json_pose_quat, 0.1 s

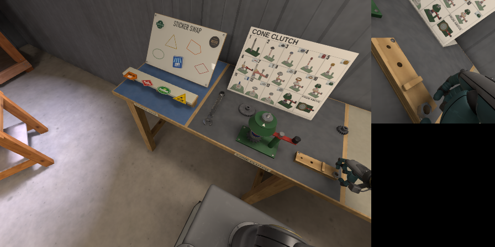R 438 -203 850, 0 -1 -100, 97 25 0, 20, tips 14 17 90, 14 61 91, 5 37 62. Base. Camera 1 193 1459, 48 28 -83, 50 -87 0
{"arm": {"position": [0.438, -0.203, 0.850], "rotation": [0.002, 0.613, 0.790, -0.002], "gripper": 0.020, "thumb": [0.014, 0.017, 0.090], "index": [0.014, 0.061, 0.091], "middle": [0.005, 0.037, 0.062]}, "base": [0.000, 0.000, 0.000]}

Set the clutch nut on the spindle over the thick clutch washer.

{"arm": {"position": [0.438, -0.200, 0.837], "rotation": [0.003, 0.613, 0.790, -0.003], "gripper": 0.019}}
